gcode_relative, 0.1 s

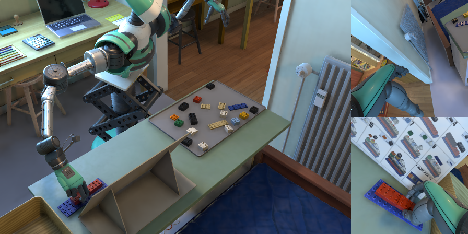R 232 -791 32, 1 0 -100, 95 -32 1, 25, tips 15 27 124, 24 68 125, 5 68 125, -10 43 56, -22 42 50. L 361 437 213, 0 0 -100, -100 0 0, 96, tips 15 12 123, 21 -106 124, 4 -106 125, -13 -107 122, -28 -104 102. Base. Camera 876 -1442 1115, -29 71 -64, 92 38 1

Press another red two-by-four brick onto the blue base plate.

T1 G91 G1 X0.0 Y0.1 Z-1.6 A0.0 B0.0 C0.0 S10.2
T1 M100 (thumb) 1.2 7.7 -6.0
T1 M100 (index) -0.2 -3.6 -3.0
T1 M100 (middle) 0.2 -2.8 -2.3
